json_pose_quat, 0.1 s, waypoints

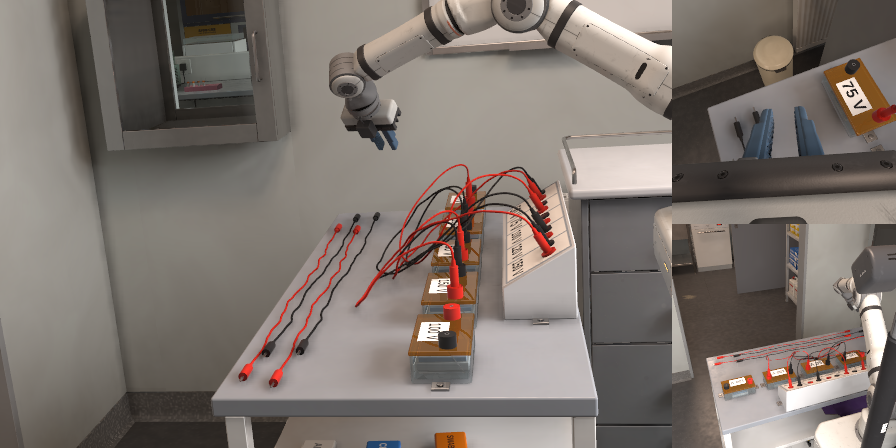R 686 -316 183, -19 -66 -73, -96 27 1, 21. Camera 351 1624 516, 22 -94 -25, -97 -21 -9
{"arm": {"position": [0.686, -0.316, 0.183], "rotation": [0.297, 0.565, -0.738, 0.219], "gripper": 0.021}}

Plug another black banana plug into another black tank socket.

{"arm": {"position": [0.719, -0.342, 0.127], "rotation": [0.314, 0.618, -0.658, 0.294]}}
